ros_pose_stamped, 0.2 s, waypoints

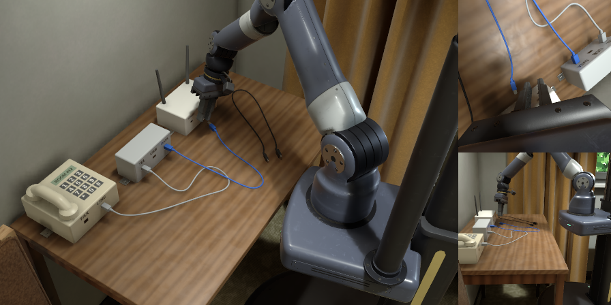R 492 -235 861, 16 28 -95, 47 82 32, 16. Camera 64 867 1842, 22 -69 -69, -95 -32 2
pose: {position: {x: 0.4924, y: -0.2351, z: 0.8606}, orientation: {x: 0.251, y: 0.954, z: 0.158, w: 0.045}}
gripper: {position: 0.0158}

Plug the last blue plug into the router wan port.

pose: {position: {x: 0.4807, y: -0.2707, z: 0.8375}, orientation: {x: 0.290, y: 0.933, z: 0.202, w: 0.063}}
